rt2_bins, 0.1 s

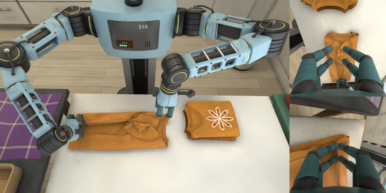R 398 -238 29, -61 0 -79, -79 0 61, 0, tips 19 -8 128, 19 8 128, -19 8 128, -19 -8 128. L 383 113 141, 6 -9 -99, 100 0 6, 24, tips 19 20 131, 19 -20 131, -19 -20 131, -19 20 131. Base. Camera 715 58 749, -54 -2 -84, -2 100 -1

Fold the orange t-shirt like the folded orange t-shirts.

0 130 128 129 128 128 128 255 128 121 131 128 137 132 128 137 132 128 118 132 128 128 128 128 128 128 201 128 128 128 128 128 128 128 128 128 128 128 128 128 128 128
